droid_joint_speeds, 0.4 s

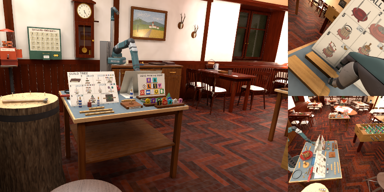R joints 49 66 93 -17 8, 474 -439 785, 7 5 -100, 57 -82 0, 12, tips 15 27 125, 15 65 126, 7 43 74. Torso joints 724. Base. Camera 722 -2749 1311, -10 96 -25, 99 11 5

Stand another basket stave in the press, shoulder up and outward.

[-0.02, -0.10, 0.06, 0.03, 0.01, 1.00, 0.000, 0.000, 0.000, 0.000, 0.000, 0.000, 0.000, 0.000, -0.003, 0.000, 0.000, 0.000, 0.000]
